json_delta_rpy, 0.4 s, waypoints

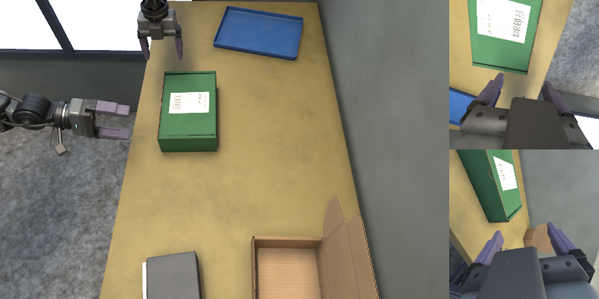R 329 -136 144, 97 4 -26, 26 1 97, 94. L 402 103 156, 0 -7 -100, -100 -4 0, 84. Base. Camera 591 -599 800, -1 51 -86, 100 2 0

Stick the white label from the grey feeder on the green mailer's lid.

{"right": {"position": {"x": 0.0, "y": -0.4, "z": 0.0}, "rotation": {"roll": -0.1, "pitch": -0.1, "yaw": -0.1}}, "left": {"position": {"x": -1.9, "y": 5.1, "z": 1.1}, "rotation": {"roll": 0.2, "pitch": 0.2, "yaw": 0.0}, "grip": 1.00}, "base": {"forward": 0.0, "left": -0.1, "turn_left": 0.0}}
